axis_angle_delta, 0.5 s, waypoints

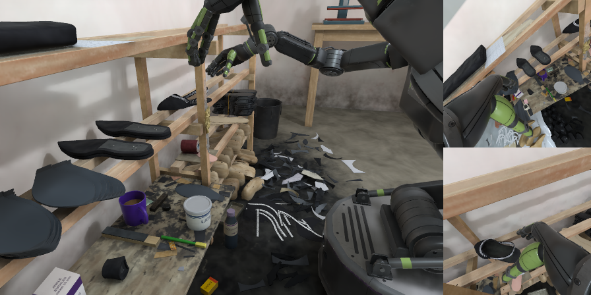R 695 -227 680, 45 58 -68, 79 -62 -1, 95, tips 15 -9 124, 21 101 126, 4 102 125, -12 103 122, -28 101 104. L 494 318 805, 0 0 -100, -100 0 0, 96, tips 15 12 123, 21 -106 124, 4 -106 125, -13 -107 122, -28 -104 102. Camera 366 800 871, 27 -87 -42, -96 -29 -1

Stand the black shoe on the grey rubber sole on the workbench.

right position: 5.8 3.0 -4.7; rotation: 0.16 -0.40 0.90 0.7; gripper: 8.4; thumb: 0.0 0.4 0.0; index: 0.0 -0.2 -0.1; middle: 0.0 -0.3 0.0; ring: 0.0 -0.3 0.0; little: 0.0 -0.2 0.1
left position: 0.0 0.0 0.0
